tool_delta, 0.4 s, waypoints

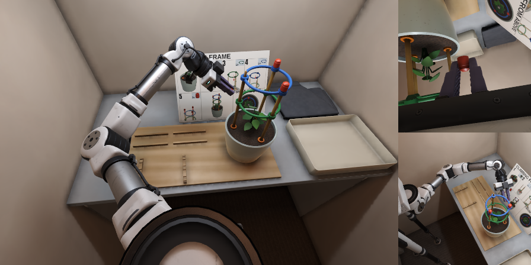R 115 427 542, 76 65 -5, 7 0 100, 16. Camera 1462, 0 78 62, 100 0 0

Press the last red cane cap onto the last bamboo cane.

R381454398491499492484
